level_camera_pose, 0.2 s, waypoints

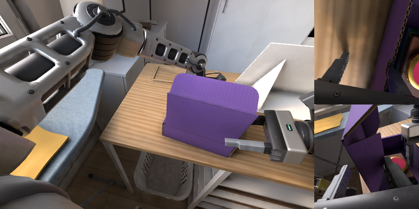R 189 285 200, -87 34 35, 37 0 93, 64. L 168 401 387, 23 97 -8, -36 1 -93, 64. Base. Head 22 44. Camera 1238, 0 69 72, 100 0 0
R547571300413534535537500593064 L542600347523597492464501407064 B500500500 E500500

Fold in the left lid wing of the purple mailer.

L542603347523597493464502407064
